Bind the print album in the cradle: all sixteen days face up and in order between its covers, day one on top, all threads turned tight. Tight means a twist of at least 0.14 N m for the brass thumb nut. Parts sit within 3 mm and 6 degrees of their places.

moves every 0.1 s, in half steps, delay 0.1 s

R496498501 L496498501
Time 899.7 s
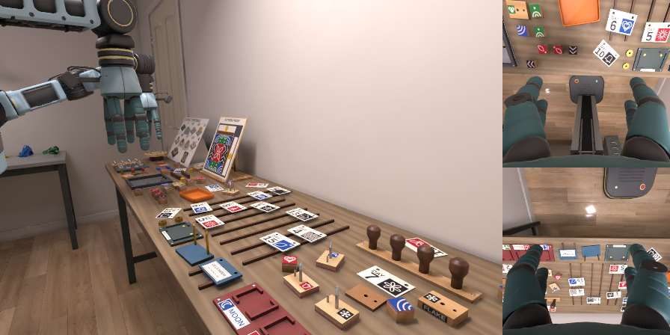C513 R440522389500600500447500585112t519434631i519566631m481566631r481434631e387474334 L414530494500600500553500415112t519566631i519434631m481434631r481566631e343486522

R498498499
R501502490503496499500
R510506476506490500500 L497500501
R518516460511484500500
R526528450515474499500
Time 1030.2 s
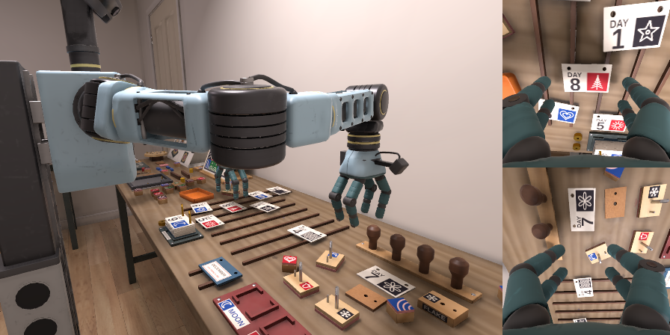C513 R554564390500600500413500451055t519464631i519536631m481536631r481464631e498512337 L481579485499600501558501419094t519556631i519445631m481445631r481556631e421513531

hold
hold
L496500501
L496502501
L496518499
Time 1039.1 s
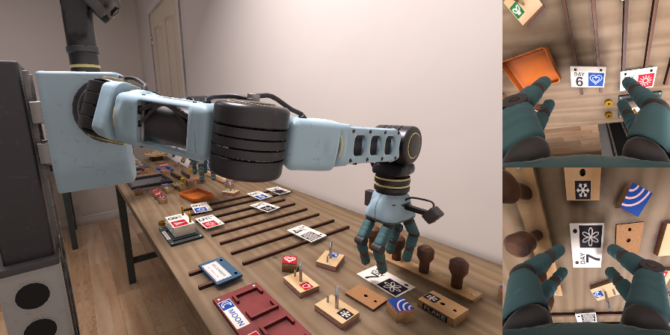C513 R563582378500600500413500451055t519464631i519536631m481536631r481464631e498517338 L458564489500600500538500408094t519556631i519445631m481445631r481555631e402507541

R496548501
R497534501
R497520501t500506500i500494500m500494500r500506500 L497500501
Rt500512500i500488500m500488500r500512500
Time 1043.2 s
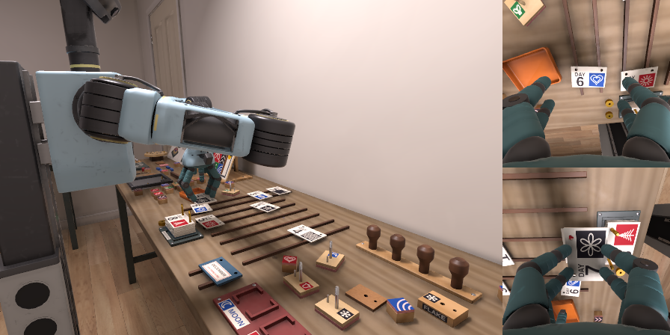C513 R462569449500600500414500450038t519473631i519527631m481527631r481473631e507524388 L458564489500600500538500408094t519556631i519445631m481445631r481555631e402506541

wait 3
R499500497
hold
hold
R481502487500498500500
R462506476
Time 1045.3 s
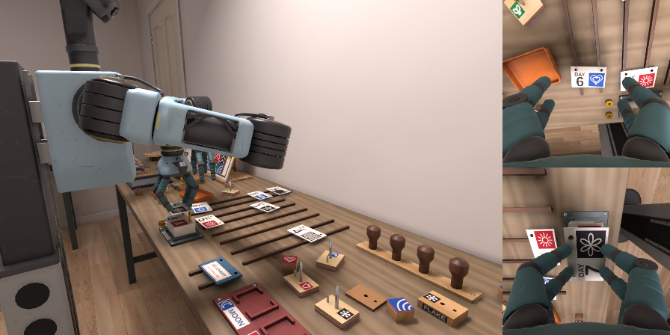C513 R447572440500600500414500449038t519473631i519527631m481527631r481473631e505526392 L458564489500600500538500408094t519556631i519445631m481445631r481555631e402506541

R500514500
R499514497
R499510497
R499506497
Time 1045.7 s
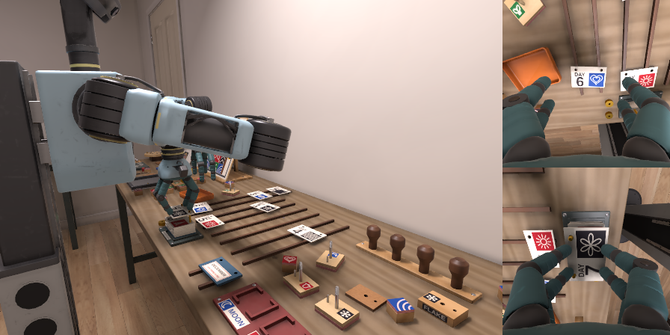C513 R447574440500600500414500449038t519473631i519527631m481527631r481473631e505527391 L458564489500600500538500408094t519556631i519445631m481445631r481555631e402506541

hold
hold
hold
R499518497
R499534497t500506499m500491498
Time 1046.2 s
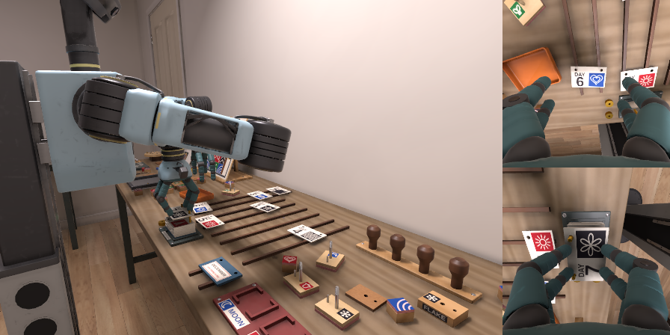C513 R447575440500600500414500449038t519473631i519527631m481527631r481473631e505527391 L458564489500600500538500408094t519556631i519445631m481445631r481555631e402506541

R499534497t500502500i500495499m500495499r500505499
R498520499t500496500i500503500m500503500r500497500
Rt500491500i500508500m500508500r500491500
Rt500490500i500510500m500510500r500490500
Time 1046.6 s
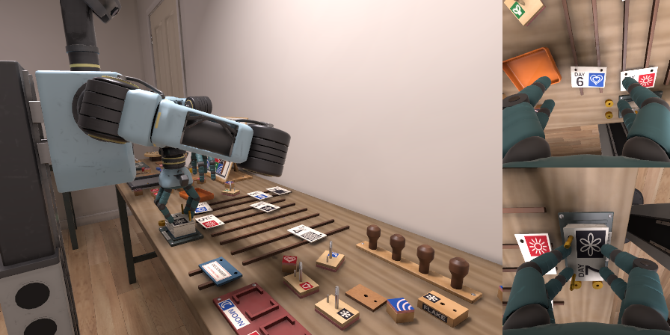C513 R447580440500600500414500449039t519472631i519528631m481528631r481473631e505530390 L458564489500600500538500408094t519556631i519445631m481445631r481555631e402506541

Rt500494500i500507500m500508500r500492500
Rm500504500r500496500
Rr500499500
R499496497 L499502497
R499474497 L494518494500502500500
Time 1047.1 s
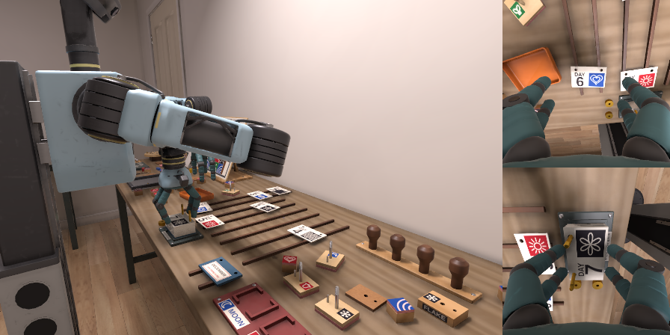C513 R447580440500600500414500449055t519464631i519535631m481536631r481464631e505530390 L458564489500600500538500408094t519556631i519445631m481445631r481555631e402506541

R503448497500496500500 L489538490
R525430496500484500500 L484562486
R553426495500468500500 L480578485
R587446492500448500500 L482572485
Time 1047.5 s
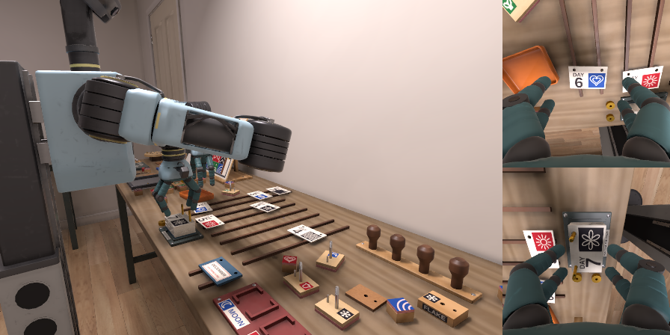C513 R448573440500600500416500446055t519464631i519536631m481536631r481464631e506526390 L457569488500600500537500407094t519556631i519445631m481445631r481555631e402509541

R610470489500432500500t500494500i500506500m500506500r500494500 L486556487
R625486486501424498500t500482500i500518500m500518500r500482500 L491532490
R630492486501422498500t500481500i500519500m500519500r500481500 L496514494
R629494488501422498500
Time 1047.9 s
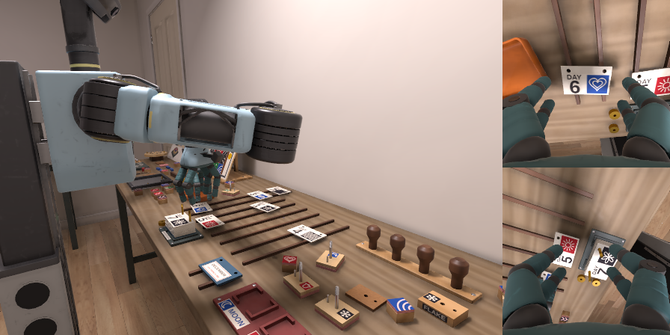C513 R466566439499600500440500420066t519458631i519541631m481541631r481459631e509520376 L454580486500600500537500407094t519556631i519445631m481445631r481555631e402514541

R629494488499422497500
R629494488501422498500
R629494488501422498500
R629494488501422498500
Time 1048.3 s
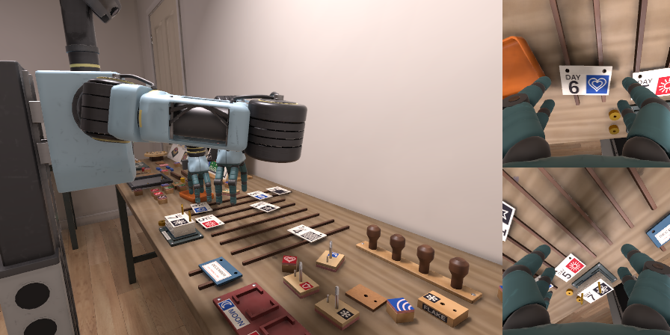C513 R488565437499600500483500401094t519445631i519555631m481555631r481445631e508517363 L454581486500600500537500407094t519556631i519445631m481445631r481555631e402514541

R629494488501422496500
R627494487501424496500
R623496488501426498500
R603496489499438497500
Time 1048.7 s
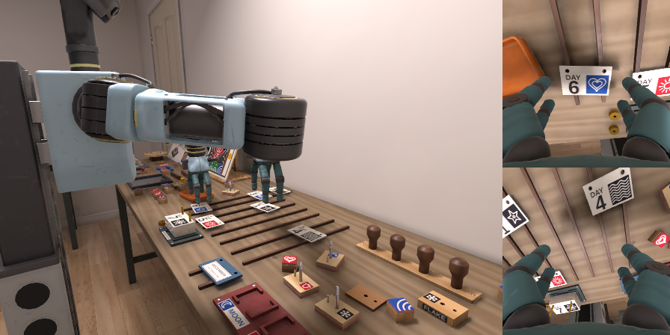C513 R511564435499600500529501404094t519445631i519555631m481555631r481445631e508515359 L454581486500600500537500407094t519556631i519445631m481445631r481555631e402514541

R579496493499452497500
R544498496499472496500
R520498498
R503500499501496498500
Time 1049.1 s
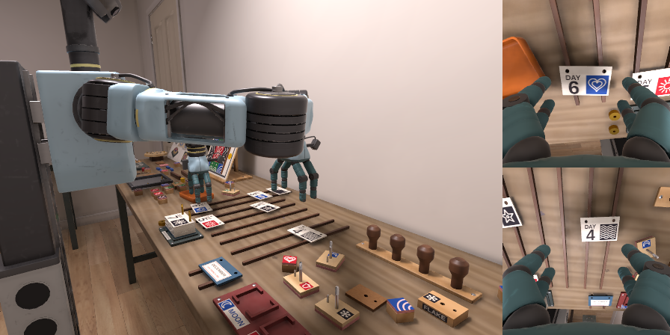C513 R526564434499600500558500418094t519445631i519555631m481555631r481445631e508514360 L454581486500600500537500407094t519556631i519445631m481445631r481555631e402514541

hold
R498500499
hold
L498502499
L498520499
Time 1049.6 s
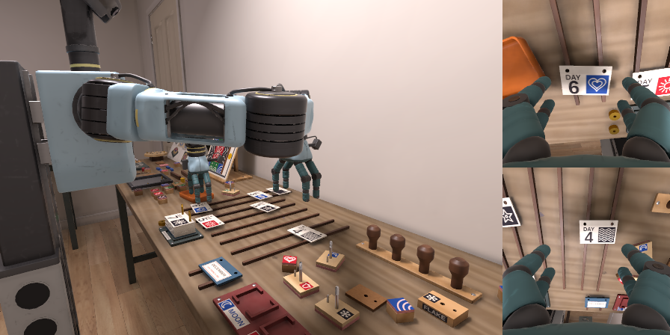C513 R527564434499600500559500419094t519445631i519555631m481555631r481445631e508514360 L454581486500600500537500407094t519556631i519445631m481445631r481555631e402514541

L498538499
L498554499
L498556499
L496542499
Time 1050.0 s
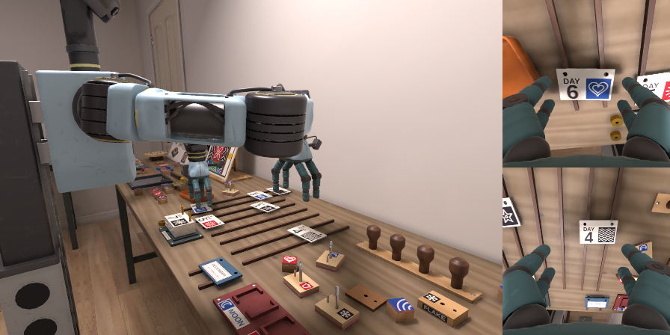C513 R527564434499600500559500419094t519445631i519555631m481555631r481445631e508514360 L454586486500600500537500407094t519556631i519445631m481445631r481555631e403516540

L496524499t500495500i500505500m500505500r500495500
L498508499
L500502500t500495500i500505500m500505500
Lt500499500i500501500m500505500r500495500
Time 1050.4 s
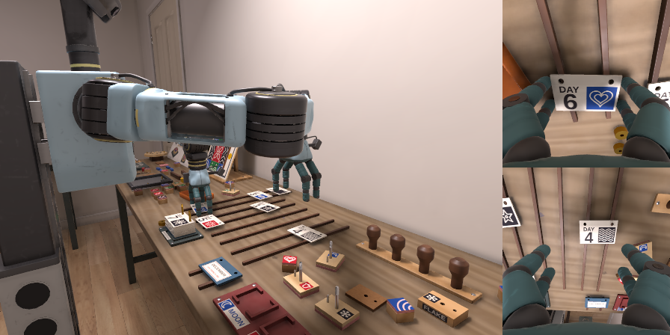C513 R527564434499600500559500419094t519445631i519555631m481555631r481445631e508514360 L454592486500600500537500407088t519552631i519448631m481447631r481553631e403519540

Lt500497501i500504501m500503501r500497501
Lt500493501i500509501m500509501r500491501
Lt500491501i500512501m500511501r500489501
hold
L498496499m500511501r500489501
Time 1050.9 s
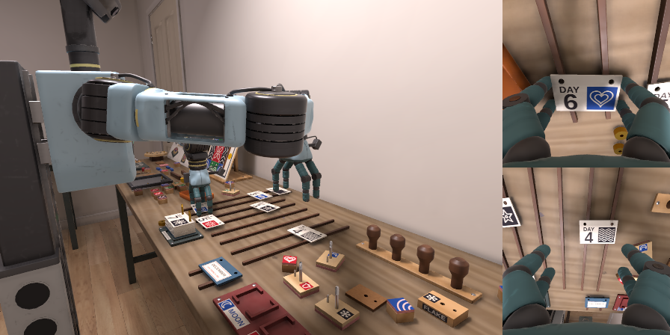C513 R527564434499600500559500419094t519445631i519555631m481555631r481445631e508514360 L454592486500600500537500407086t519551631i519449631m481449631r481551631e403519540

L498476499
L497452497
L496422488
L493406472500498500500e515456499
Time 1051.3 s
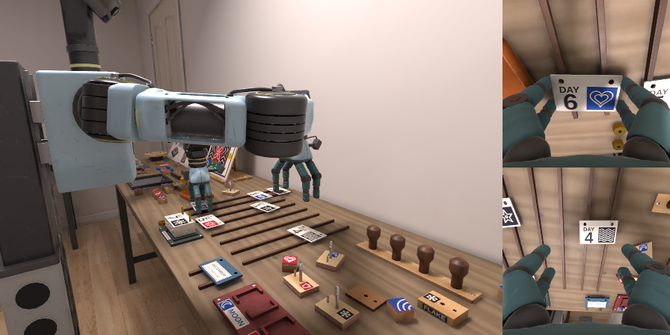C513 R527564434499600500559500419094t519445631i519555631m481555631r481445631e508514360 L454588486500600500537500407085t519551631i519449631m481449631r481551631e403518540

L487410445502496501500e538464488
L482430418502492501500e558472478
L479456395499490502500
L476478386499490502500
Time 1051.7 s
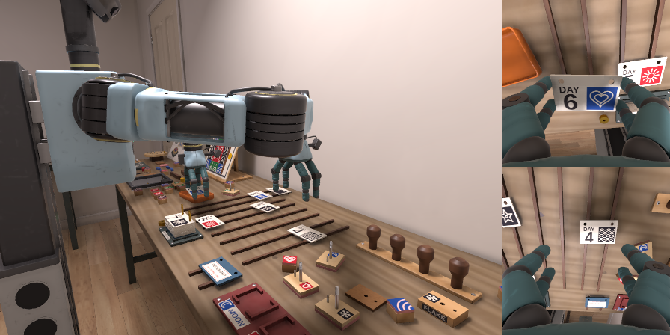C513 R527564434500600500559500419094t519445631i519555631m481555631r481445631e508514360 L453574478501600501539501408085t519551631i519449631m481449631r481551631e408511539

L474492381499490502500
L474498381498490499500
L474500381498490499500
L476502388498490499500
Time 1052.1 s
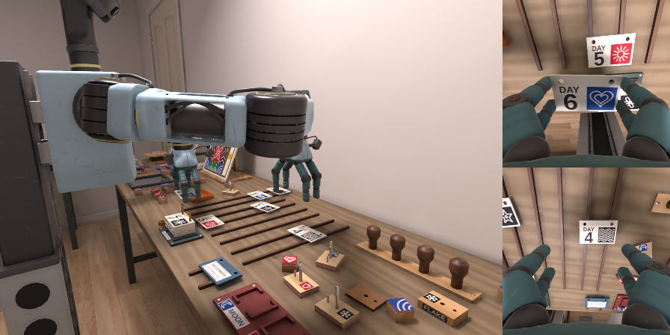C513 R527564434499600500559500419094t519445631i519555631m481555631r481445631e508514360 L449571458500600501545501411085t519551631i519449631m481449631r481551631e424512529

L479504408498492499500
L485506433498494499500
L490506463498496499500
hold
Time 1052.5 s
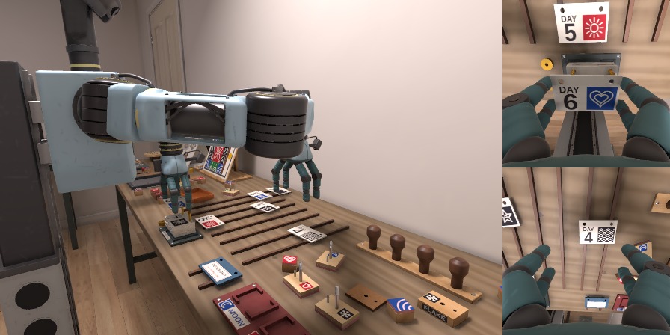C513 R527564434499600500559500419094t519445631i519555631m481555631r481445631e508514360 L446571441500600501550501413085t519551631i519449631m481449631r481551631e436514516

hold
hold
hold
hold
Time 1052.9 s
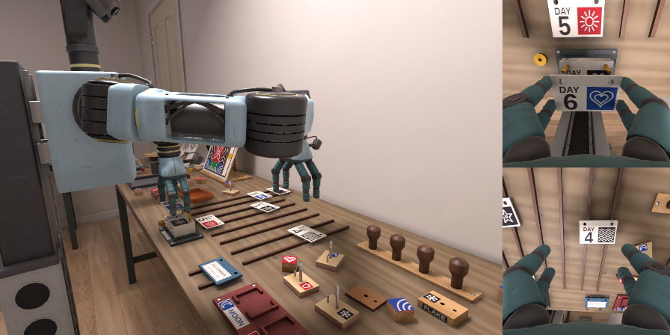C513 R527564434499600500559500419094t519445631i519555631m481555631r481445631e508514360 L446572439500600501551500414085t519551631i519449631m481449631r481551631e437514514

L499502502
L502504505
L504506506
L504508506
L505508504
